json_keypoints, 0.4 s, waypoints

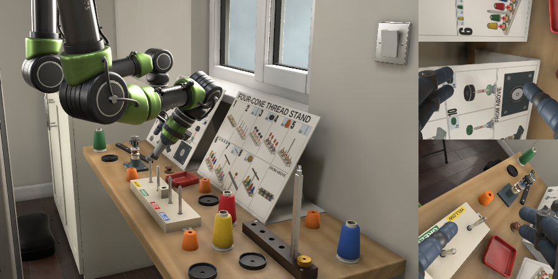R 315 118 152, -27 77 -58, 53 62 57, 71, tips 0 -45 146, 12 43 147, -12 43 146. L 463 301 152, 64 0 -76, -76 0 -64, 81, tips 0 50 146, 12 -48 147, -12 -48 147. Base. Camera 28 -1095 513, 33 90 -27, 94 -34 1
{"right": {"points": [347.2, 26.0, 222.1, 291.1, 89.6, 125.8, 339.4, 146.3, 178.0], "thumb": [0.0, -44.7, 145.6], "index": [11.5, 43.3, 146.8], "middle": [-11.5, 43.3, 146.5]}, "left": {"points": [385.4, 300.6, 243.5, 424.1, 300.6, 119.2, 501.3, 300.5, 184.3], "thumb": [0.0, 49.9, 145.8], "index": [11.5, -48.1, 147.0], "middle": [-11.5, -48.1, 147.0]}, "base": [0.0, 0.0, 0.000]}

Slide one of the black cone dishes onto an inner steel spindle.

{"right": {"points": [372.5, 24.0, 248.0, 341.0, 56.2, 127.8, 330.7, 127.1, 184.0], "thumb": [0.0, -44.5, 145.2], "index": [11.5, 43.7, 146.8], "middle": [-11.5, 43.7, 146.5]}, "left": {"points": [385.5, 300.3, 243.5, 424.0, 300.4, 119.1, 501.5, 300.2, 184.3], "thumb": [0.0, 49.9, 146.1], "index": [11.5, -48.5, 147.0], "middle": [-11.5, -48.5, 147.0]}, "base": [0.1, 0.0, 0.000]}
